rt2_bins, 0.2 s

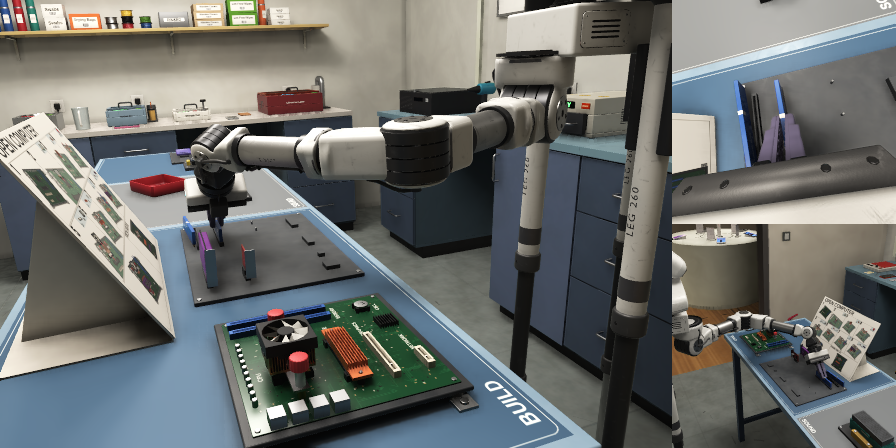R 825 -197 37, 7 -65 -75, -99 -10 0, 5. Base. Camera 805 848 335, -21 -93 -30, -97 23 -5

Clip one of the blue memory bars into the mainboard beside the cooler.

0 128 129 139 128 128 130 255 128 128 128
